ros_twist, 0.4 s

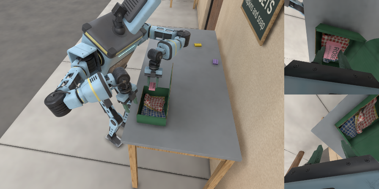R 423 -287 204, 17 9 -98, -1 100 9, 60. L 378 -8 126, 10 -22 -97, 90 44 0, 41. Base. Camera 861 -796 973, -41 57 -71, 81 58 0

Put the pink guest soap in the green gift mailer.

right_twist: {linear: {x: 0.000, y: 0.000, z: 0.000}, angular: {x: 0.00, y: 0.00, z: 0.00}}
right_gripper: {position: 0.060}
left_twist: {linear: {x: 0.025, y: -0.053, z: -0.013}, angular: {x: -0.07, y: -0.04, z: 0.00}}
left_gripper: {position: 0.039}
cmd_vel: {linear: {x: 0.000, y: 0.000}, angular: {z: 0.000}}
